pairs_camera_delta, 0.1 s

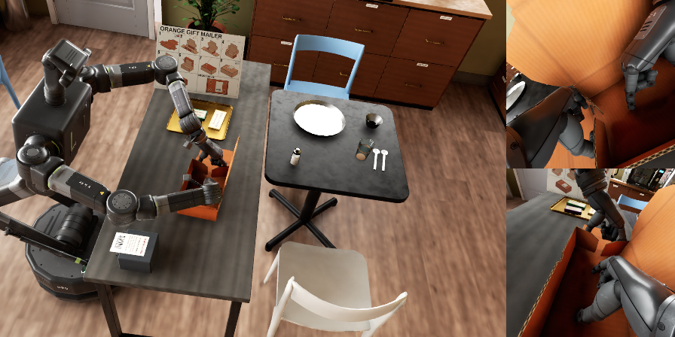R -212 106 1719, -46 49 74, 34 -67 66, 58, tips 15 -3 125, 15 96 126, 6 43 74, -10 40 66, -21 39 60. L -175 3 1799, -15 75 64, -98 -21 1, 30, tips 15 -16 107, 16 -78 107, 6 -44 74, -10 -40 66, -21 -39 59. Base. Camera 1385, 13 -66 -74

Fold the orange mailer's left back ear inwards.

R: position x=-4 y=+14 z=+11 rotation rx=-0.3 ry=-0.5 rz=-0.3 grip=-10 thumb thumb_x=-13 thumb_y=+0 thumb_z=-2 index index_x=+0 index_y=+2 index_z=-1 middle middle_x=+0 middle_y=+0 middle_z=-1 little little_x=-1 little_y=+0 little_z=-1 | L: position x=+6 y=+19 z=-18 rotation rx=+0.0 ry=-0.1 rz=+0.0 grip=+1 thumb thumb_x=+1 thumb_y=+0 thumb_z=+0 index index_x=+0 index_y=+0 index_z=+0 middle middle_x=+0 middle_y=+0 middle_z=+0 ring ring_x=+0 ring_y=+0 ring_z=+0 little little_x=+0 little_y=+0 little_z=+0 | base forward=+0 left=+0 turn_left=+0.0
